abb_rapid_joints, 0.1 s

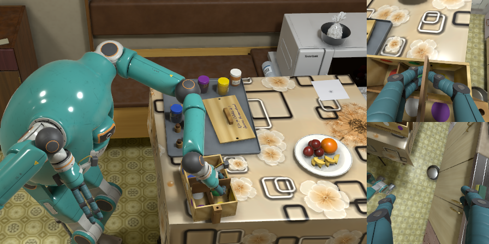R joints -18 89 92 137 113 -106 94, 286 -377 1083, 39 -1 -92, 62 -73 28, 126, tips 0 -75 146, 12 74 147, -12 74 147. L joints 108 19 -82 71 -123 98 17, 599 7 832, 40 40 -82, 56 -82 -12, 0, tips 0 7 143, 12 -8 146, -12 -8 147. Torso joints 406. Base. Camera 770 -1122 2241, -20 69 -70, 95 31 3
T_ROB_R: MoveAbsJ [-18.4,88.8,92.1,137.3,113.3,-106.1,94.2], vmax, fine, tool0;
T_ROB_R: g_MoveTo 126.1;
T_ROB_R: Set_thumb [0.0,-74.9,145.6];
T_ROB_R: Set_index [11.5,73.6,146.7];
T_ROB_R: Set_middle [-11.5,73.6,146.7];
T_ROB_L: MoveAbsJ [108.2,19.5,-81.6,70.6,-122.7,98.3,17.1], vmax, fine, tool0;
T_ROB_L: g_MoveTo 0.0;
T_ROB_L: Set_thumb [0.0,6.6,143.0];
T_ROB_L: Set_index [11.5,-8.2,145.7];
T_ROB_L: Set_middle [-11.5,-7.9,146.7];
Set_torso [405.6];
Set_base [0.0,0.0,0.0];

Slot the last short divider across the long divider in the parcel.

T_ROB_L: MoveAbsJ [107.8,19.2,-81.9,70.3,-123.0,97.8,17.2], vmax, fine, tool0;
T_ROB_L: Set_thumb [0.0,-13.9,131.3];
T_ROB_L: Set_index [11.5,11.3,135.7];
T_ROB_L: Set_middle [-11.5,13.0,136.1];
Set_base [-0.2,-0.1,0.0];
